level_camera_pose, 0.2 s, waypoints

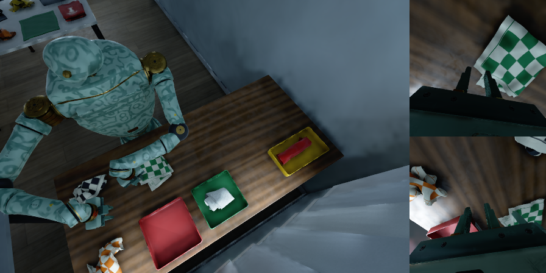R -424 881 35, 14 99 4, -27 0 96, 30. L -343 949 190, 4 100 -5, 71 0 70, 30. Base. Camera 1005, 0 91 42, 100 0 0
R394720259514599504473500596030 L414737298504600495571500570030 B500500500

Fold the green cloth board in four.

L414742297
